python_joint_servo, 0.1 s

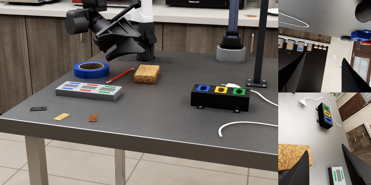R joints -36 -4 139 45 23 32, 303 -271 119, 54 75 -38, 62 -5 78, 69. L joints -1 -41 154 4 86 -3, 354 297 115, 89 -5 -45, 6 100 1, 75. Camera 1448 -28 390, -92 -20 -34, -21 98 0
right.servo_j([-0.628, -0.070, 2.430, 0.784, 0.394, 0.559])
right.gripper.move(0.069)
left.servo_j([-0.022, -0.713, 2.681, 0.074, 1.503, -0.050])
left.gripper.move(0.075)

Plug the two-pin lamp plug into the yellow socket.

right.servo_j([-0.556, -0.070, 2.411, 0.768, 0.408, 0.492])
